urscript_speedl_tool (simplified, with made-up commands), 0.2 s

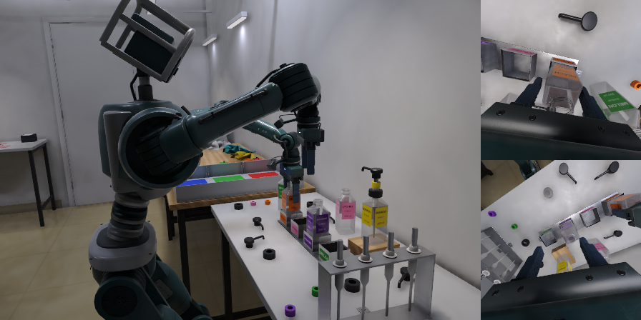R 192 250 1027, 0 100 0, -2 0 100, 70. L 174 415 1257, 1 100 1, -26 0 97, 70. Base. Camera 524, -1 21 98, 100 4 0

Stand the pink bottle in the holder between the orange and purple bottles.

right: speedl(in_tool([0.000, 0.000, 0.000, 0.00, 0.00, 0.00]), a=5)
right: rq_move(92)
left: speedl(in_tool([0.000, 0.000, -0.028, 0.00, 0.00, 0.00]), a=5)
left: rq_move(92)
set_base([0.000, 0.000, 0.00])
